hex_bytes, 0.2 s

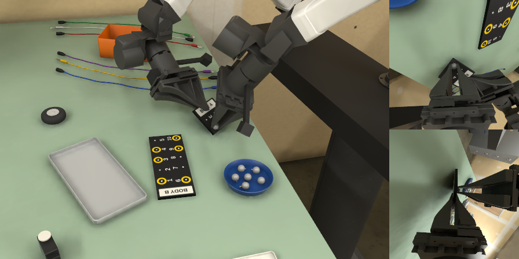R 37 529 782, 47 49 -73, 40 -86 -32, 5. L 65 538 731, -40 85 33, -91 -39 -11, 13. Camera 563, 2 60 80, 100 -3 0

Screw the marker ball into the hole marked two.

800800800800800800FFF80080080080C800CF1D65
